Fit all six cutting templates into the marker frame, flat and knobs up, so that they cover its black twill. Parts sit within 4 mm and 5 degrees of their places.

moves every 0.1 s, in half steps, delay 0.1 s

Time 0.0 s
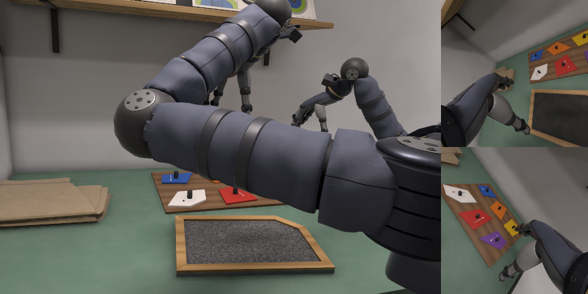C515 R570557510500600500433500574096t515488623i521606624m504606625r487607622l472604602e637569481 L503532436500600500567500426096t515512623i521394624m504394625r487393622l472396602e475527367

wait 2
Ri501500500r500489501l500498501
Ri502500500m501500500r500458494l502476507
Ri502500500m502500500r502437467l506446496
Rr503450448l507439468
Rl505462455
Rl501489465
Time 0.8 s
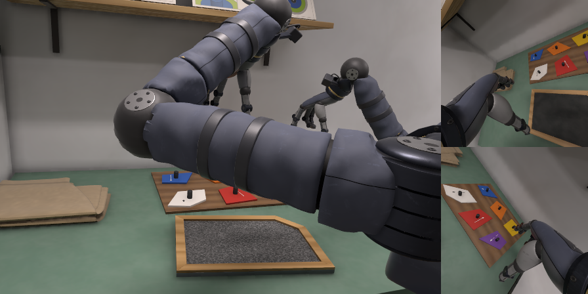C515 R570557510500600500433500574096t515488623i523605624m506606625r489543590l477549597e637569481 L504532436500600500567500426096t515512623i521394624m504394625r487393622l472396602e475527367

Rl500500486
Rr500500495l501500495
Rl501501497
Rr500501497l500501497
Rl500501499e504498498 Le498498499
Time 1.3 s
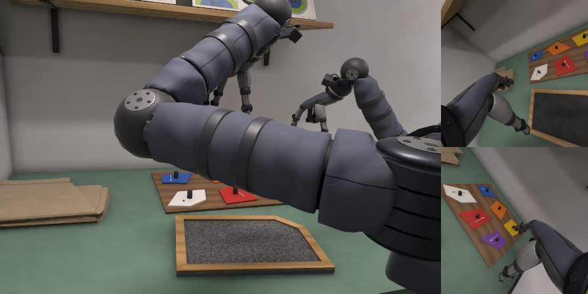C515 R570557510500600500433500574096t515488623i523606624m506606625r490540567l479538561e637569481 L504532436500600500567500426096t515512623i521394624m504394625r487393622l472396602e475527367

Re508494495 Le498496496
Re509494493 Le496494495
Re510494492 L501502498e496494495
Re511492490 Le497492493
R500502500e513488489 L500502500e497490493
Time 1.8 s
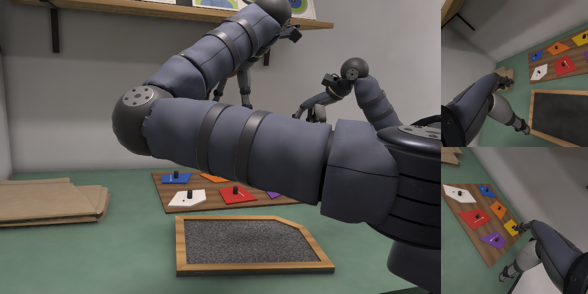C515 R570557510500600500433500574096t515488623i523606624m506606625r490541566l479539560e638567479 L504532436500600500567500426096t515512623i521394624m504394625r487393622l472396602e474525366

Re514488488 Le497488493
Re514486488 Le495488492
Re515484486 Le496486491
Re516482484 Le496486491
Re516480484 Le496484491
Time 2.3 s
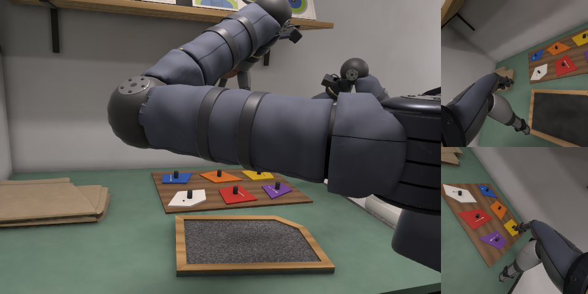C515 R570557510500600500433500574096t515488623i523606624m506606625r490541566l479539560e642563476 L503533436500600500567500426096t515512623i521394624m504394625r487393622l472396602e473522364

Re516480484 Le497484489
Re516478484 Le499484490
Re516478484 Le499484490
Re515478483 Le499484490
Re515476483 Le499484490
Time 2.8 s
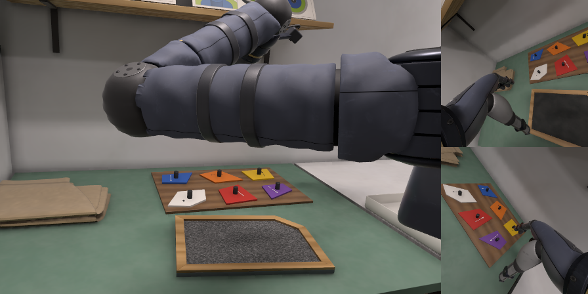C515 R570557510500600500433500574096t515488623i523606624m506606625r490541566l479539560e646558472 L504533436500600500567500426096t515512623i521394624m504394625r487393622l472396602e473518362

Re515476483 Le499482490
Re513476482 Le500482488
Re513474482 Le500480488
Re513472482 Le500480488
Re513472482 Le502480489
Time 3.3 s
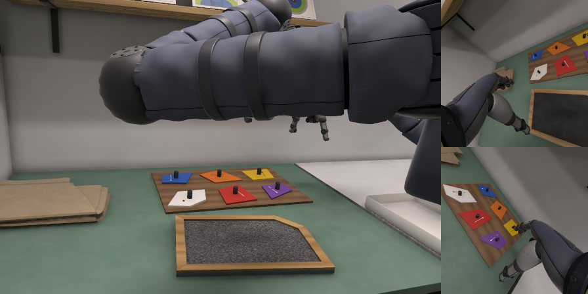C515 R570557510500600500433500574096t515488623i523606624m506606625r490541566l479539560e650551468 L504533436500600500567500426096t515512623i521394624m504394625r487393622l472396602e472513359

Re510472483 Le502480489
Re510472483 Le502478489
Re510472483 Le502478489
Re509472485 Le502480489
Re507476488 Le502484492
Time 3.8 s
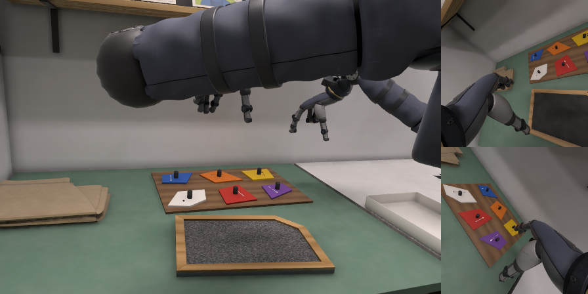C515 R570557510500600500433500574096t515488623i523606624m506606625r490541566l479539560e652543463 L504533436500600500567500426096t515512623i521394624m504394625r487393622l472396602e473507356

R501498498e505482491 L500498500e501486494
Re502486492 Le500488496
R500498500e501488494 Le500490496
Re502488497
hold
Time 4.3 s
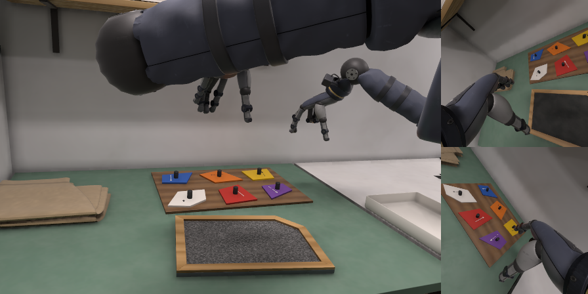C515 R570557510500600500433500574096t515488623i523606624m506606625r490541566l479539560e654538460 L504533436500600500567500426096t515512623i521394624m504394625r487393622l472396602e473503354

hold
hold
hold
hold
B500500504
B501500513
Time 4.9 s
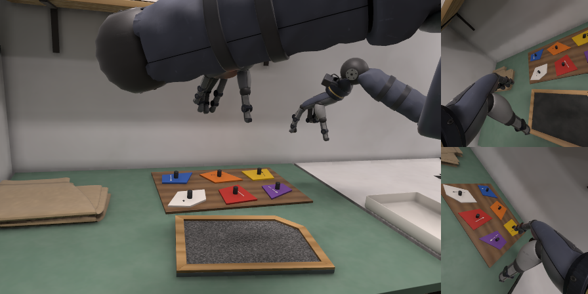C515 R570557510500600500433500574096t515488623i523606624m506606625r490541566l479539560e654537460 L504533436500600500567500426096t515512623i521394624m504394625r487393622l472396602e473503354

B502500526
R497500498 L497500498 B503500537
L495500497 B504500547
R497498498 B505500556
R497498498 L499500497 B505500564
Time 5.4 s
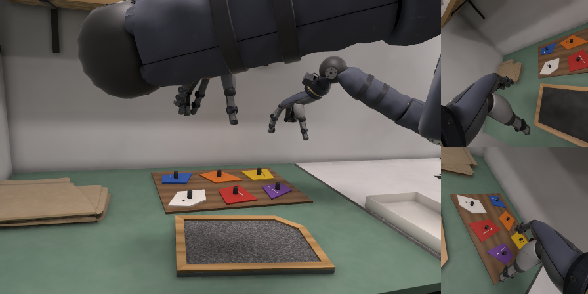C515 R549557505500600500424500565096t515488623i523606624m506606625r490541566l479539560e642537466 L493533424500600500576500435096t515512623i521394624m504394625r487393622l472396602e473503341

B505500570
B506500574
L499498497 B506500577
B506501579
B506501579
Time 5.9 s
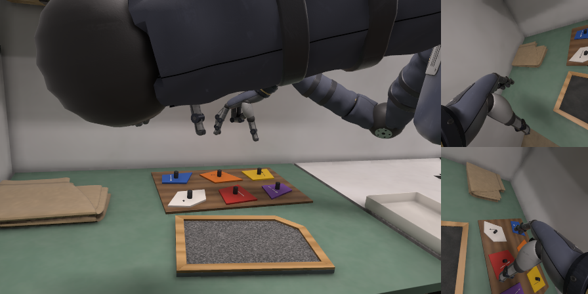C515 R508557487500600500409500542096t515488623i523606624m506606625r490541566l479539560e609537474 L476533394500600500591500458096t515512623i521394624m504394625r487393622l472396602e479503310

B506501576
B506500572
B506500567
B505500560
B504500551
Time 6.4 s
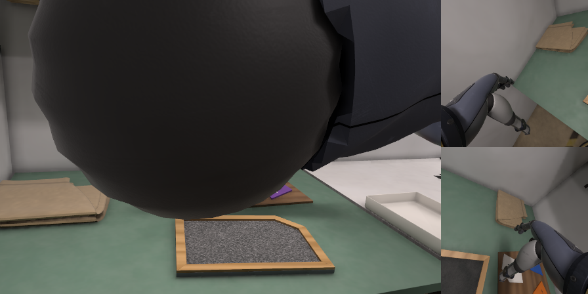C515 R474557459500600500401500516096t515488623i523606624m506606625r490541566l479539560e573537474 L468532360500600500599500484096t515512623i521394624m504394625r487393622l472396602e494503279

L502500501 B503500542
B502500531
R502500504 L502500504 B502500520
hold
R501500505 L500500504 B507500493
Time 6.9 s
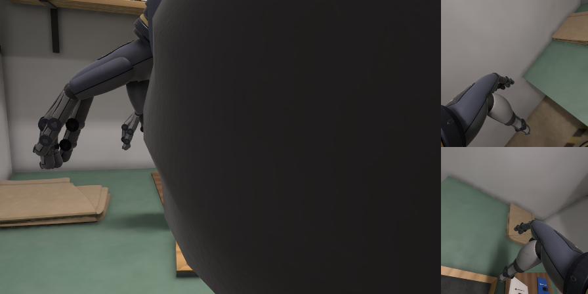C515 R461557443500600500400500504096t515488623i523606624m506606625r490541566l479539560e556537469 L468533345500600500600500496096t515512623i521394624m504394625r487393622l472396602e505503266

B518500474
R498502503 L495500504 B530499456
R492506505 B538498443
L491504507 B542498439
R500502504 B541498443
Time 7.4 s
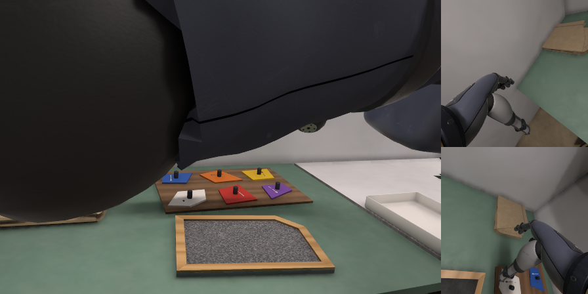C515 R461557463500600500402500518096t515488623i523606624m506606625r490541566l479539560e558537474 L453533364500600500598500482096t515512623i521394624m504394625r487393622l472396602e484503278

B533499453
R507496497 B522499468
R506496494 L506496494
R502496492 L505496491
hold
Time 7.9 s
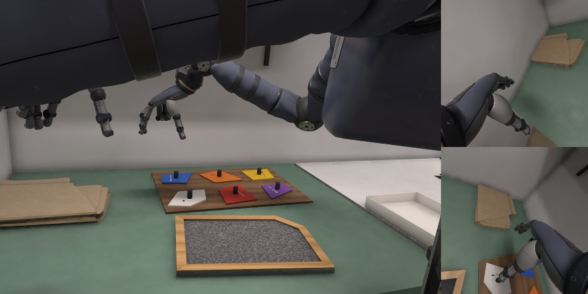C515 R462557480500600500404500529096t515488623i523606624m506606625r490541567l479539560e560537480 L442533384500600500596500471096t515512623i521394624m504394625r487393622l472396602e458503297

hold
hold
R498502503
hold
hold
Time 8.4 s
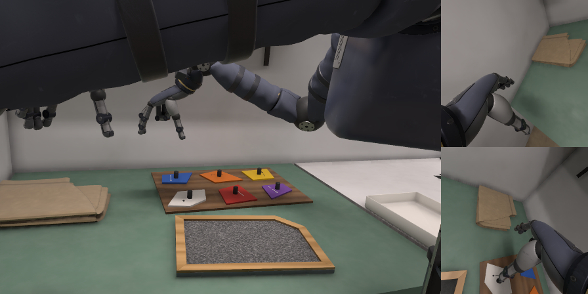C515 R462557480500600500404500529096t515488623i523606624m506606625r490541566l479539560e560537480 L442533383500600500596500471096t515512623i521394624m504394625r487393622l472396602e459503296

hold
hold
R508520510t500505501i500492501m500495500
R521544519t500512501i500485501m500488500
R535566528t500512501i501486501m500488500
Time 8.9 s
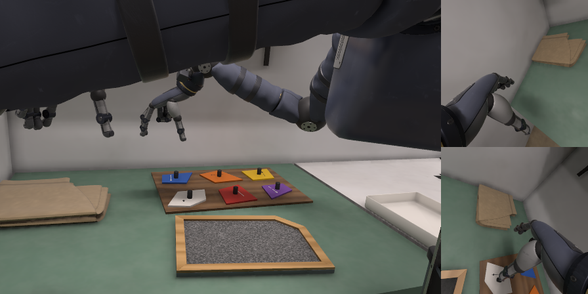C515 R463560481500600500404500529096t515491624i523600625m506603625r490541566l479539560e561538480 L442533382500600500596500471096t515512623i521394624m504394625r487393622l472396602e459503296

R542582535t500513500i501489500m500488500
R546594539t500512500i500489500m500488500
R549600543t500513500i500489500m500488500
R547598542t500513500i500489500m500488500
R545590538t500511500i500488500m500488500
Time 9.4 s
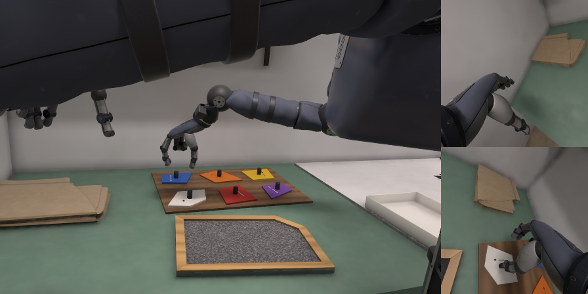C515 R475583491500600500404500529055t515511624i524580626m506583625r490541567l479539560e576539478 L443532382500600500596500471096t515512623i521394624m504394625r487393622l472396602e459503296

R535572530t500510500i500494500m501488500
R526552523t500507500i500495500m501495500
R514528511t500502500m500496500
Rt500499500m500499500
Rt500504499i500496499m500495499r500500499l500500499
